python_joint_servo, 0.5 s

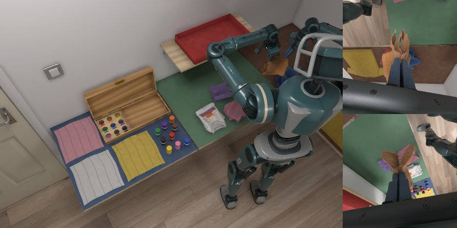R joints 90 44 -72 113 105 -91 -24, 399 -107 431, -2 31 -95, -100 -8 0, 2. L joints 101 25 -84 107 103 -80 -3, 394 -12 429, 2 -30 -95, 100 7 0, 3. Torso joints 505. Base. Camera -596 738 1570, 53 -11 -84, -17 -99 2
right.servo_j([1.577, 0.774, -1.250, 1.965, 1.834, -1.582, -0.420])
right.gripper.move(0.002)
left.servo_j([1.756, 0.438, -1.467, 1.863, 1.804, -1.391, -0.052])
left.gripper.move(0.003)
torso.move(0.505)
base.move(0.000, 0.000, 0.000)

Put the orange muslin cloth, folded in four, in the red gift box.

right.servo_j([1.578, 0.773, -1.250, 1.966, 1.834, -1.582, -0.417])
right.gripper.move(0.000)
left.servo_j([1.756, 0.439, -1.466, 1.864, 1.804, -1.391, -0.052])
left.gripper.move(0.004)
base.move(0.014, -0.004, 0.039)
